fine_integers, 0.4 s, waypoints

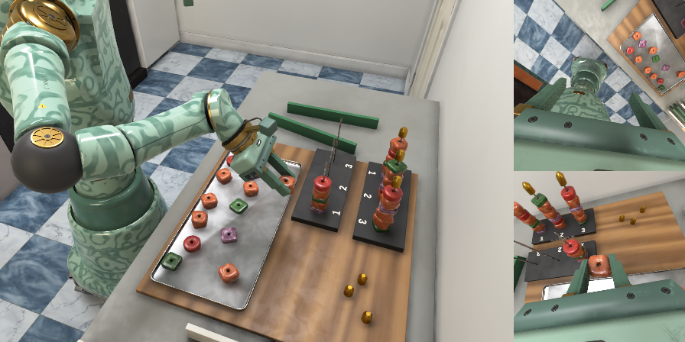R 494 -450 979, 63 -31 -71, -45 -90 -1, 33. L 342 -67 1237, 0 0 -100, 0 -100 0, 110. Base. Camera 340 -984 1539, 12 71 -69, 98 -17 0
49408,-45049,97857,26884,-6392,11118,3317,34185,-6712,123728,31415,2,-42,11000,0,0,0

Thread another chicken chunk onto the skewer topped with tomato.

56146,-43065,102217,26681,-6865,10993,3163,34221,-6692,123723,31408,3,-50,11000,8,8,0
